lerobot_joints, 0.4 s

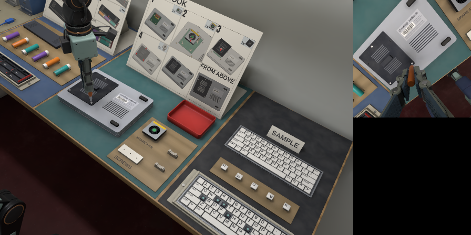R joints -17 29 -22 116 16 39 11, 460 -11 111, -1 0 -100, -44 -90 1, 11. Torso joints 371. Base. Camera 21 -596 739, 59 35 -73, 59 -80 9
{"j1.pos": -17.0, "j2.pos": 28.6, "j3.pos": -21.9, "j4.pos": 116.0, "j5.pos": 16.2, "j6.pos": 38.7, "j7.pos": 10.8, "grip.pos": 8, "t1.pos": 370.9, "forward.pos": 0.0, "left.pos": 0.0, "turn_left.pos": 0.0}

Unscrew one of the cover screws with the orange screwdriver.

{"j1.pos": -4.7, "j2.pos": 27.6, "j3.pos": -7.8, "j4.pos": 115.8, "j5.pos": 6.1, "j6.pos": 37.4, "j7.pos": -36.3, "grip.pos": 4, "t1.pos": 370.7, "forward.pos": -0.2, "left.pos": 0.1, "turn_left.pos": 0.0}
